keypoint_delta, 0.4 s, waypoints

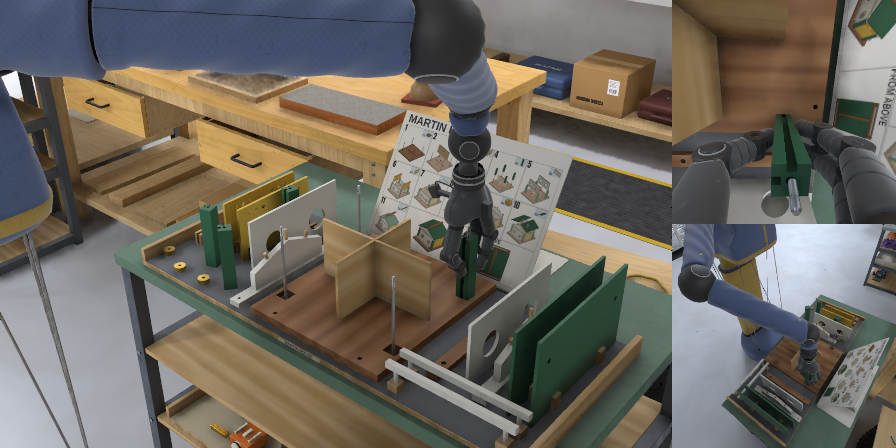R 230 861 1377, 3 100 4, 69 -5 73, 21, tips 0 -20 176, 15 23 178, -15 23 177. Base. Camera 968, -1 49 87, 100 3 0

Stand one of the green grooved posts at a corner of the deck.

R501502500510500510489502489t500528487i500475490m500474489 B500500500
